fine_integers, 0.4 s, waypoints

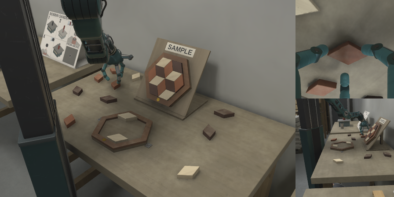R 221 530 46, 0 0 -100, -78 -62 0, 67, tips 0 -41 152, 36 21 153, -36 21 152. Base. Camera 39 -878 747, 21 83 -51, 96 -27 -4
22050,53016,4553,28278,-13629,71,6659,0,-4144,15211,3618,2089,15250,-3600,2078,15236,0,0,0

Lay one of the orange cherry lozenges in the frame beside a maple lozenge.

21795,52487,3288,28372,-13544,49,5904,0,-3744,15211,3218,1789,15250,-3200,1878,15236,0,0,0
